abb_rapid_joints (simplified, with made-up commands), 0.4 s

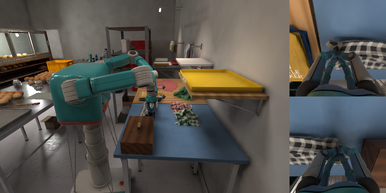R joints 102 19 -98 85 -79 67 48, 435 19 69, 5 -1 -100, -82 -57 -3, 1, tips 0 -7 123, 10 0 123, 0 8 123, -7 0 120. L joints 94 57 -101 102 -85 64 7, 475 225 68, 5 0 -100, 57 -82 3, 2, tips 0 8 123, 8 0 122, 0 -8 123, -8 0 123. Torso joints 405. Base. Camera 327 -928 567, 6 92 -38, 100 -7 -2
T_ROB_R: MoveAbsJ [102.4,19.1,-97.5,84.6,-79.4,67.3,47.7], v10, fine, tool0;
T_ROB_R: g_MoveTo 1.3;
T_ROB_R: Set_thumb [0.0,-6.5,123.1];
T_ROB_R: Set_index [9.9,0.0,123.1];
T_ROB_R: Set_middle [0.0,8.2,122.6];
T_ROB_R: Set_ring [-7.3,0.0,120.2];
T_ROB_L: MoveAbsJ [94.4,56.9,-100.8,102.5,-84.7,63.8,6.5], v10, fine, tool0;
T_ROB_L: g_MoveTo 2.3;
T_ROB_L: Set_thumb [0.0,7.6,123.0];
T_ROB_L: Set_index [7.7,0.0,122.0];
T_ROB_L: Set_middle [0.0,-8.2,122.9];
T_ROB_L: Set_ring [-8.4,0.0,123.0];
Set_torso [405.2];
Set_base [0.0,0.0,0.0];

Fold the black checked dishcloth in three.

T_ROB_R: MoveAbsJ [104.8,17.4,-102.9,86.9,-90.6,63.4,56.5], v80, fine, tool0;
T_ROB_R: g_MoveTo 0.0;
T_ROB_R: Set_thumb [0.0,24.0,96.7];
T_ROB_R: Set_index [-28.0,0.0,84.7];
T_ROB_R: Set_middle [0.0,-29.9,84.1];
T_ROB_R: Set_ring [24.2,0.0,89.5];
T_ROB_L: MoveAbsJ [92.7,57.6,-101.9,105.5,-98.6,55.6,14.9], v80, fine, tool0;
T_ROB_L: g_MoveTo 0.0;
T_ROB_L: Set_thumb [0.0,-22.2,97.9];
T_ROB_L: Set_index [-28.8,0.0,85.2];
T_ROB_L: Set_middle [0.0,29.8,83.9];
T_ROB_L: Set_ring [31.6,0.0,83.7];
